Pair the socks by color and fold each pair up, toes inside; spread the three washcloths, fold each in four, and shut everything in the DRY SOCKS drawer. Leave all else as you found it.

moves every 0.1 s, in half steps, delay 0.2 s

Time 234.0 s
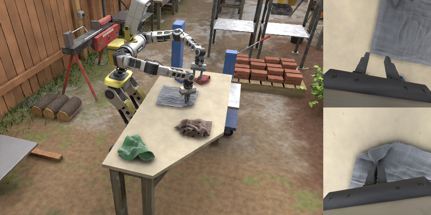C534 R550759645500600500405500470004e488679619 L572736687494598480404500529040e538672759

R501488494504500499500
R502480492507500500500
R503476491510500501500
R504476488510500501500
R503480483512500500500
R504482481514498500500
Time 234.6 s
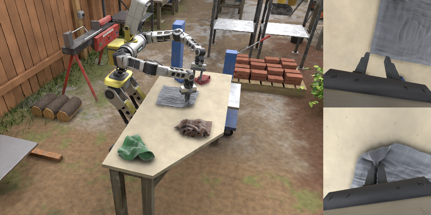C534 R551755644500600505405501470004e486678617 L572736687494598480404500529040e538672759

R505486478516498499500
R506488477518498498500
R506490477518496498500
R506492477518496498500
R506496477517498496500
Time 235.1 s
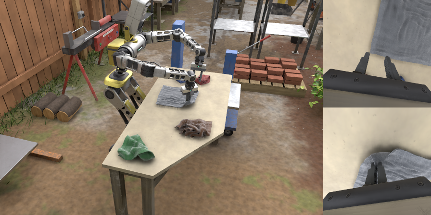C534 R552751638500598518405506469004e483680614 L572736687494598480404500529040e538672759

R506504477517498496500
R507508478516498495500
R506514480516498495500
R507514478516498495500
R506518480516498495500
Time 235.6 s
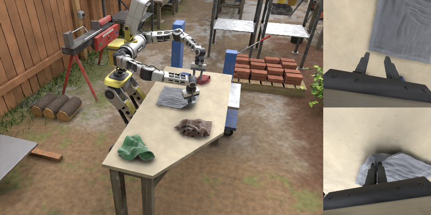C534 R554751632502594534406514468004e482684613 L572736687494598480404500529040e538672759

R505518482514498496500
R505520485512498497500
R506522487509500499500
R505520490506500498500
R503514493503500498500
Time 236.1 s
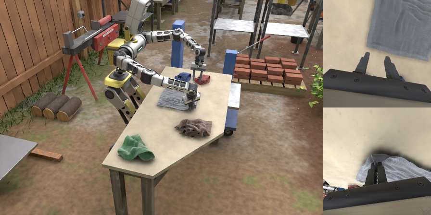C534 R555755627505588546408522469004e483691614 L572736687494598480404500529040e538672759

R501508497502500499500
R501502497
hold
hold
R500500500500500500536
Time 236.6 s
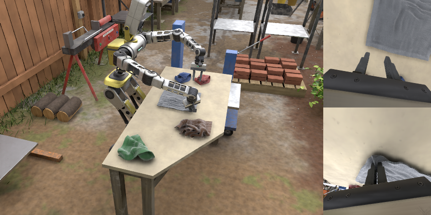C534 R556758625506587549408524470004e485694617 L572736687494598480404500529040e538672759

hold
hold
hold
hold
hold
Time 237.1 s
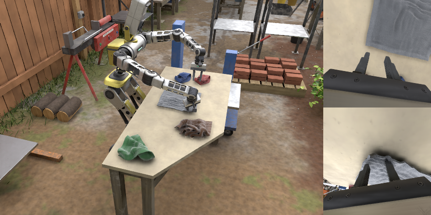C534 R556758625506587549408524470040e485694617 L572736687494598480404500529040e538672759

hold
R501494487
R501486476
R501476473498504501500
R503468479495510503500
R501464487488518508500
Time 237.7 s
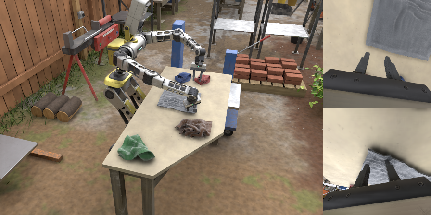C534 R556756622506587549408523470040e485694617 L572736687494598480404500529040e538672759

R500464500486524512500
R499464506484528513500e482454480
R499468510483528511500
R496474512483528511500
R496482512484528513500
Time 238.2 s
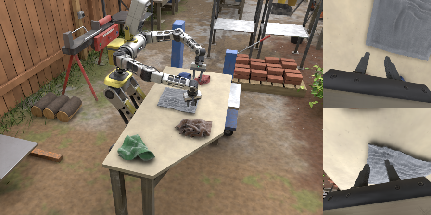C534 R556747621507592538402513487040e482686613 L572736687494598480404500529040e538671759

R497488514486528512500
R499494517485530510500
R499498520484530508500
R498500523486528507500
R499500520490524507500
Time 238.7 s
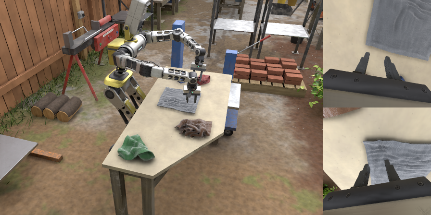C534 R555743624506597522401503513040e481678612 L572736687494598480404500529040e538671759

R499500513492518505500
R500500507495510503500
hold
hold
hold
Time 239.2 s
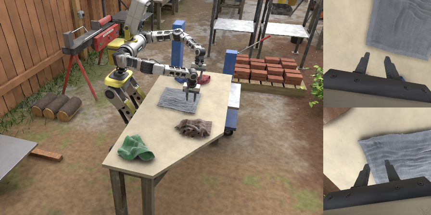C534 R555743628504599513404500529040e482674614 L572736687494598480404500529040e538671759

R503502491500500500496 L505504490497500502496
R508502483499500503500 L511510476492500505500
R511506473501498504500 L514520462487500509500
R515510469499498506500 L516526456485500510500
R514516470499500506500 L516530459482500509500
R511518476499500506500 L513532465482500509500
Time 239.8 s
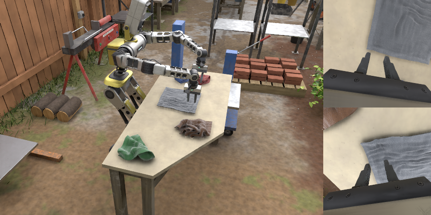C534 R556744625502599513404498528036e484676616 L573738683490596475404498529036e537676755

R508520483499500506500 L508534476482500509500
R505522490499500506500 L503534483482500509500
R503528493 L502538492
R501532497 L502542496497500502500
R499532498 L501536497
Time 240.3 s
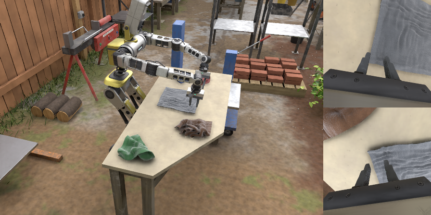C534 R559749619497599513404493528036e490682622 L576747674481590460405494530036e535688746

R500524500 L500528500
R501512502 L501514502
hold
R500500500
hold
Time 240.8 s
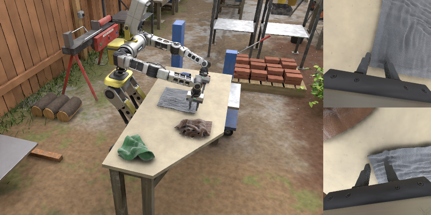C534 R559756619496599512404493528036e491686624 L576755674480589458405493530036e532693742

L500500500
R499506496 L501506502
R497512492 L503512505
R497518492 L503518505
R497520492 L501520504
R499520496 L499520503
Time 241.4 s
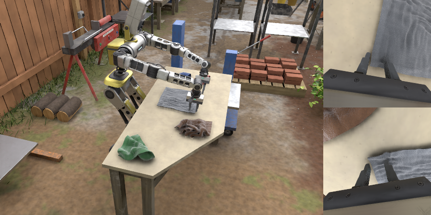C534 R559757618496599512404493528036e491686624 L577757675481589458405493530036e532694742

R501516497 L501516502
R500510500 L500510500
hold
R500508500
hold
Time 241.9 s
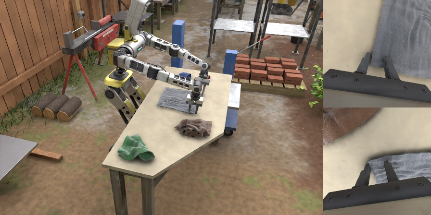C534 R559761617497599512404494528036e492689625 L577760675481589458405493530036e531697740

hold
R496508501501500502494 L497504499500500500494
R494508502 L496504501
R489508502498500501494 L494504502500500500494
R489508502 L492506503
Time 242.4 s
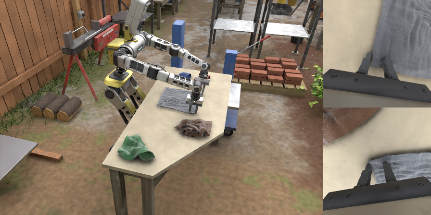C534 R558761617497599512404494528030e492689625 L576760675481589458405493530030e531697741

R489508502501500502494 L492506503500500500494
R489506502 L494504502
R491506501501500502494 L495506503502500499494
R491508501 L492506503
R491508501499500503496 L494506502501500502495
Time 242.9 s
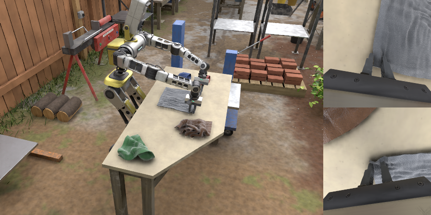C534 R557761618497599512404494528013e490687621 L575760676481589458405493530015e534696746

R491506501 L494506502
R493506500501500502497 L494506502500500500496
hold
R496506501500500500497 L497506502501502502497
L498506501501502502497
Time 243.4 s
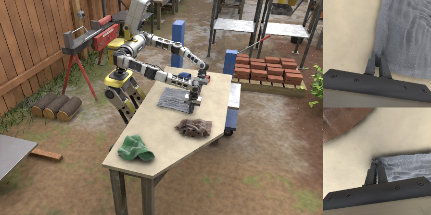C534 R555761618497599512404493528005e488687620 L574760676481589458405494530011e535695749

L498506501502500499504
R497506499499500503504
hold
L500506500501500502500
hold
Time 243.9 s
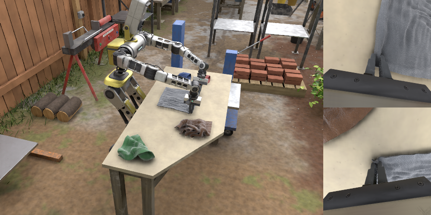C534 R555761618497599512404493528005e488687619 L573760676481589458405494530011e535695750

hold
L498506501
hold
hold
R496498501500500500500 L497496502
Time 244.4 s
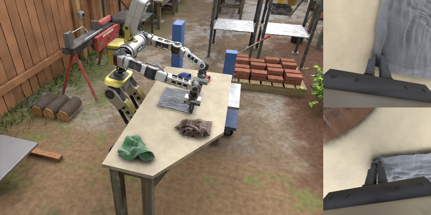C534 R555761618497599512404493528005e488687620 L573760676481589458405493530011e535695749

R492486503 L492484503502500499500e511478517
R488472503501500497500 L489470505501500497500
R484460505499500496500 L484460505499498496500
R480460506498500494500e471458471 L481458508500498493500
R477464508498500494500e465454473 L477462508500498493500
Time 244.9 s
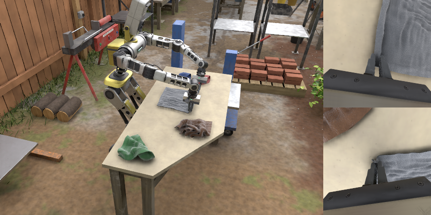C534 R553757619498599512404495528005e486684617 L572756677482589459405495530011e537692753

R473466510498502494500e463462472 L473464510500500493500
R472466511497502492500 L469466511503500493500
R470470513497500492500 L467468512503498493500
R467472512497500492500 L465470513502498492500
R467472512497500492500 L464472514499498491500
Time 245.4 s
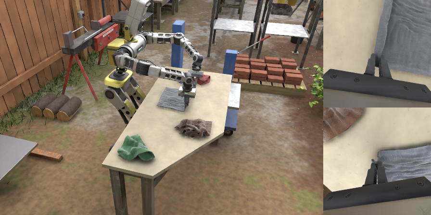C534 R546747621505599509404502529005e476674609 L564746679489591459404501528011e539681764

R467472512499500491500 L463474512501498490500e496456527
R465474513499500491500 L463474512502498492500e493452519
R464476514497500492500 L463474512502498492500e492456517
R464478514497502492500 L461476514501498490500
R464480514498502489500 L461480514502498489500
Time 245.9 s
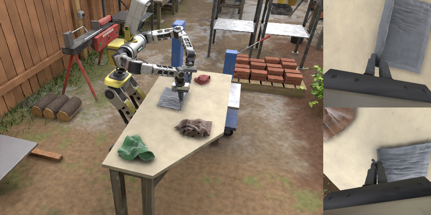C534 R537740625512599507405510528005e464668602 L555738683498591460404509526011e539670772

R462488515498500489500 L461488514503498491500
R462496515497500492500 L461494514502498492500
R462504515497500492500 L460502516501498490500
R462508515496500491500 L459510515501498490500
R461514514498500489500 L458516513502498489500e490472492
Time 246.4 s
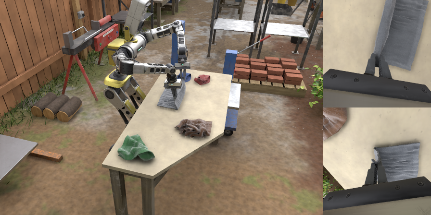C534 R527736629521598505406519529005e452667598 L544735686507592461405518524011e536660775

R463520512498500489500 L458520513502498489500e490474485
R463522512497500492500 L461522514501498490500e492482484
R464522514497502492500e465526490 L464524514502498492500
R467524515496502491500 L463526512502498492500
R467526512497500492500 L464528511502498492500
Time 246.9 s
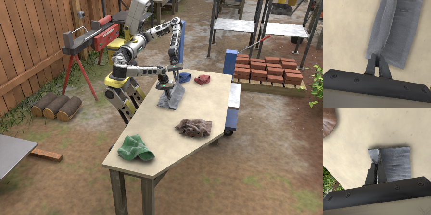C534 R517741632529596502408528528005e442671595 L533739690517591462407527523011e534654773

R468528514499500491500 L465530513502498492500
R470530513499500491500 L468532514502498492500
R471534510497500492500e473526496 L469536511502498492500
R473534510498500494500e480530499 L472536509502498492500
R477536508498500494500e486522500 L477538508500498493500
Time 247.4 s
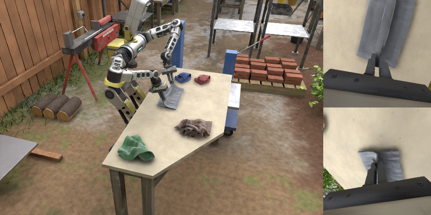C534 R508748636537593500411536528005e434677593 L524747694525590464409535522011e534656768

R479536509498500494500e489520498 L478538507500500493500
R486530507e494516499 L484532505
R491522504501502497500e497512499 L489524505501500497500
R496512501499502498500e497506499 L495514503
R497504499499500498500e499504498
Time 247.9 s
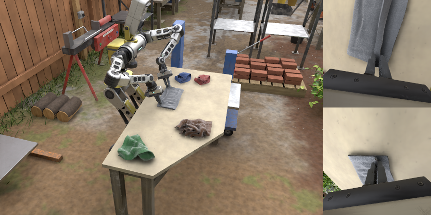C534 R503757638541591499413540528005e430683593 L519757695531588464411540521011e536664761

Re499500498
hold
hold
hold
hold
R498498501500500500521 L498498501500498500519
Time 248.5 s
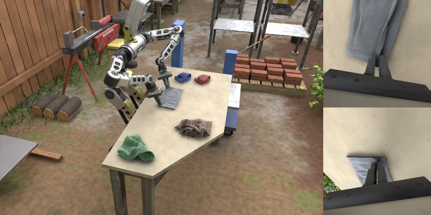C534 R503758638542591498413541528005e430684593 L518758695531588464411540521011e537666761

R497496502 L497494502
L497496499500500500500
R500498500 L500498500
hold
hold
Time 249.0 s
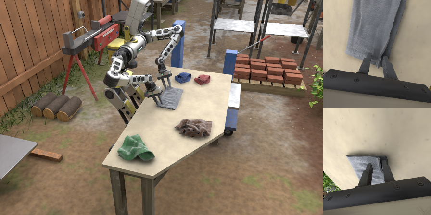C534 R502758638542591498413541528026e429684593 L518757696531588464411540521030e537666761

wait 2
R485494503 L486494504
R473486506 L475486509
R473474510498494504500 L473474513501500502500
R485466510495488508500 L482466516501500504500e493464514
R495456508493482512500 L495458518503502508500e489452531
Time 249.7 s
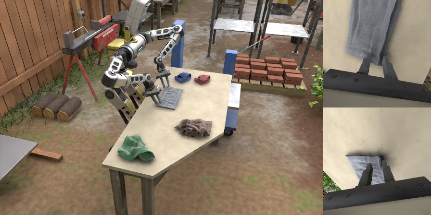C534 R498755639542591498413541528026e426684593 L514755697531588465411540521030e536665760

R501452509493476514500 L500454519504502509500
R505456511491474515500 L506456520504502509500
R509464513491474515500 L507460522504502509500
R512474514492474513500 L507464522502500511500
R516480513493472512500 L509468521502500511500
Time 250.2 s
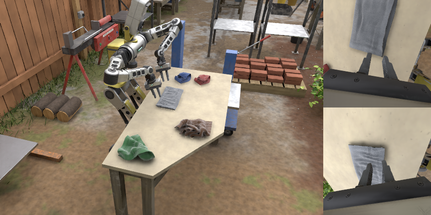C534 R498744642531595499405531507026e428680593 L513744702524591466408533523030e534654769

R520486516492472510500 L513472520503502508500
R524488518494470509500 L519472521503502508500
R525488520494470509500 L521474522503500508500
R529490519494472509500 L523476523503500508500
R533492521494472509500 L525480524503502508500e487496546
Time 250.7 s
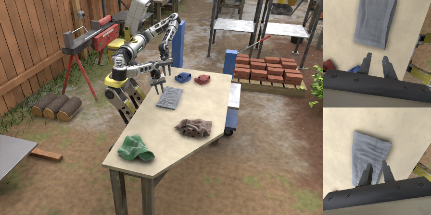C534 R503739646522598500404521480026e441675594 L517735708516593468406524525030e530648783

R537494524494470509500 L531482525503502508500
R540494524494470509500 L533484524503502508500
R540496524494472509500 L533488524503500508500
R533498521495478508500 L528492520502500506500
R525500517496484505500 L520494516503500505500
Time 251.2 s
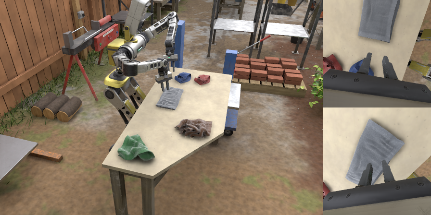C534 R512737652513599498412511453026e457670599 L525730714508595470405517526030e527648795

R514500510 L510498508
R504500502498498501500
R500500500500500500500
hold
R500500500500500500540
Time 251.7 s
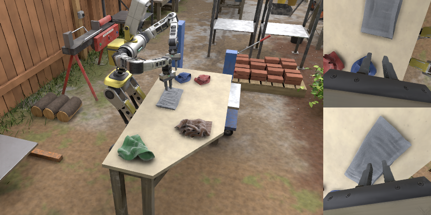C534 R517737655510599497417507445026e465669603 L528729717506596472404513526030e527651800

R503504505501494502540
R505508511499486503540
R507514517499478503540
R509518521501472504532
R511524521502470506500e527504516
R510526520499470506500
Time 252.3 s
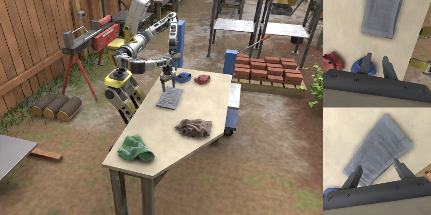C534 R518739657509600498423505437097e468669604 L528729717506596472404514526030e527650800

R507528517499468506500
R504530514501468504500
R504530509501470504500
R503532508501470504500
R502534506501472504500
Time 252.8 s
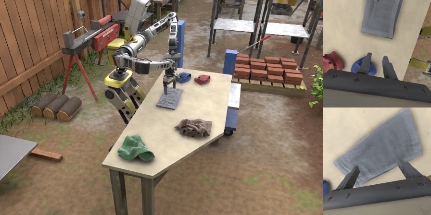C534 R520746662504600500444502417099e475672608 L528729717506596472404514526030e527650800

R499536503501474504500
R500540500499476503500
R500540500500480500500
R500532500500488500500
R500520500
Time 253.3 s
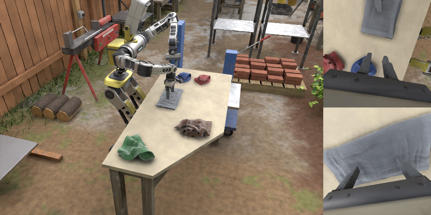C534 R520755664500600500467500406099e478677610 L528729717506596472404514526030e527650800

R500510500
R500506500
hold
hold
R503506501500506500500
R504506502500512500500
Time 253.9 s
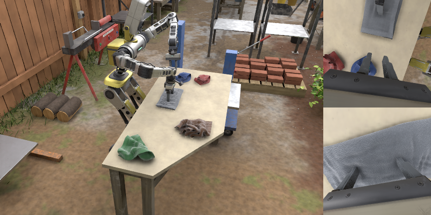C534 R520760664500600500472500404099e479680610 L528729717506596472404514526030e527650800

R506504506500518500500
R509504506500524500500
R509506506500528500500
R509506506500528500500
R509504506500528500500e511496510
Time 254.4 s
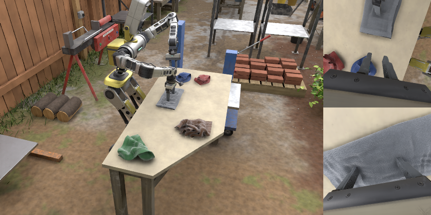C534 R522760665500600500461500408099e480680611 L528729717506596472404514526030e527650800

R509504506500528500500
R509506506500528500500
R509506506500528500500
R509504506500530500500
R509504506500530500500 L502498499
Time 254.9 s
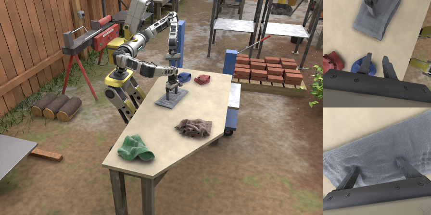C534 R524760666500600500440500420099e482679613 L528729717506596472404514526030e527649799

R509506506500528500500
R509506506500528500500
R509504506500528500500
R509504506500528500500
R510506508500528500500
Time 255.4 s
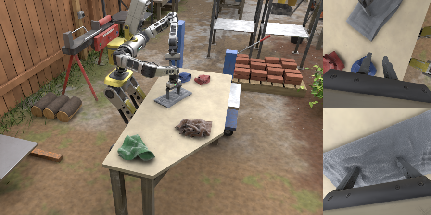C534 R527760668500600500422500438099e484680615 L528729717506596472404514526030e527649800

R510504508500528500500
R509504506500530500500
R510506505502530499500
R509506506502528499500
R509504506501528502500
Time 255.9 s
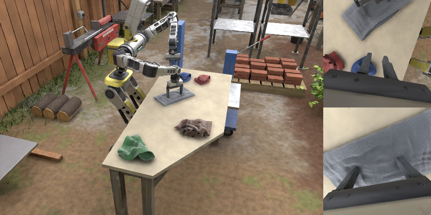C534 R529760670500600499409500458099e486681617 L528729717506596472404514526030e527649800

R510504508501528502500e508498512
R510506508500528500500 Le495506503
R509504506500528500500
R510506505500530500500
R510506505500530500500
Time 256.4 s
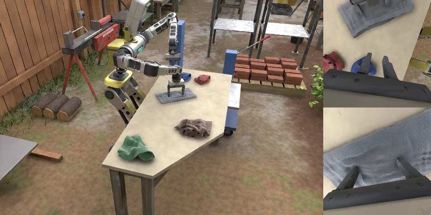C534 R531760671500600500402500481099e488681619 L528729717506596472404514526030e526651800

R509504506500528500500
R509504506500528500500
R509506506500528500500
R509506506500528500500
R509504506500528500500
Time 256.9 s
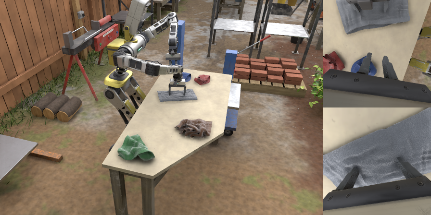C534 R534760673500600500400500506099e490681621 L528729717506596472404514526030e526650800

R508504505500524500500
R505506504500518500500
hold
hold
hold
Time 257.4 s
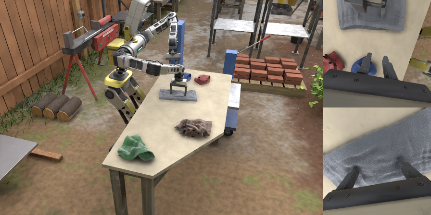C534 R536760674500600500404500527099e491681623 L528729717506596472404514526030e526650800

R499504498500506500500
R494504499500512500500
R491506497500518500500
R488506496500522500500
R485506495500524500500
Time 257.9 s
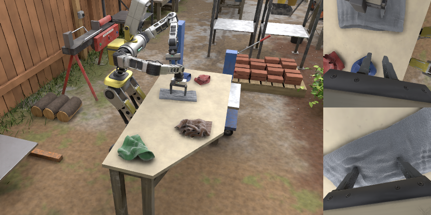C534 R536760674500600500405500532099e491681623 L528729717506596472404514526030e526650800

R485506495501522502500
R486506497501518502500
R490506499500514500500
R493506500500510500500
hold
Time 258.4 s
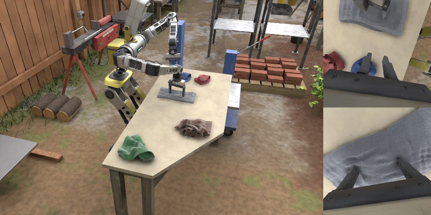C534 R533760674500600500412500548099e489681621 L528729717506596472404514526030e526650800

hold
R498488497499500503494 L508502497499500503510
R499472496499498503500 L516504492498500504500
R504458495502494499494 L528508484497500507500
R508452495505492497500 L534510475498498508500
